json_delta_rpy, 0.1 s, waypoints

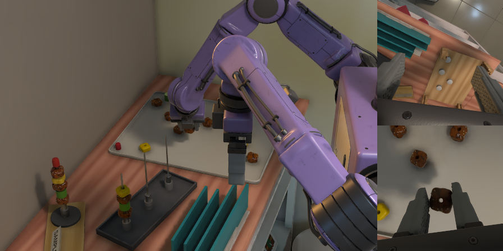R 503 -405 92, 4 -55 -84, -100 -6 0, 33. L 342 164 402, 0 0 -100, 0 100 0, 94. Base. Camera 313 1070 1089, 11 -82 -56, -99 -11 -3

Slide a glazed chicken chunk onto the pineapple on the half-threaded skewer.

{"right": {"position": {"x": 20.3, "y": 66.1, "z": 62.9}, "rotation": {"roll": 0.0, "pitch": 0.0, "yaw": 13.7}, "grip": 0.32}, "left": {"position": {"x": 0.3, "y": 0.0, "z": -0.4}}, "base": {"forward": 0.4, "left": 0.0, "turn_left": 0.0}}
